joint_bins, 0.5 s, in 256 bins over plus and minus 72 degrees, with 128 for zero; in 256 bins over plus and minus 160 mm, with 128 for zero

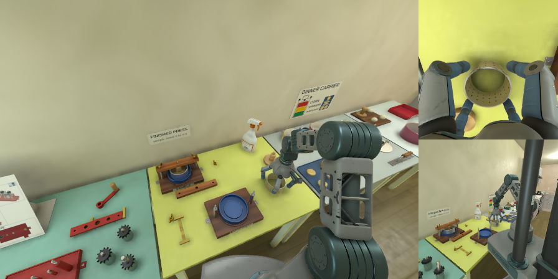R joints 58 -56 37 106 0 37 -71, 534 -157 773, 0 0 -100, 37 93 0, 107, tips 0 -63 157, 63 0 157, 0 63 158, -63 0 158. Torso joints 542. Base. Camera 23 166 1520, 74 3 -68, 4 -100 0

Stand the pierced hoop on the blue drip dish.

128 128 128 128 128 128 128 121 128 135 127 116 128 126 128 116 125 140 128 125 128 128 128 128
